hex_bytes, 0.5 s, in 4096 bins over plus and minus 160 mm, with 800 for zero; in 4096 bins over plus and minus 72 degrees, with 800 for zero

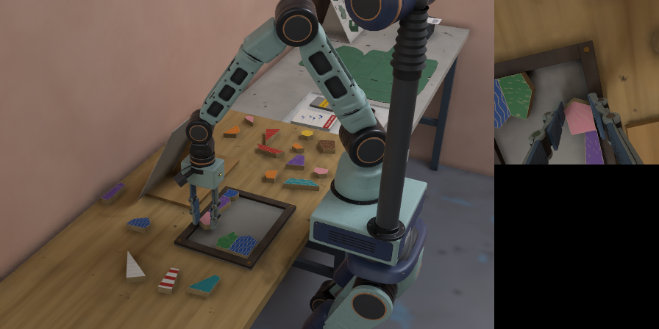R -120 1043 1375, -1 100 0, -91 -1 42, 40. Base. Camera 1086, 0 54 84, 100 1 0

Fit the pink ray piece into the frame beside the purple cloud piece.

7FF80D82D8058007FFA2F800800800
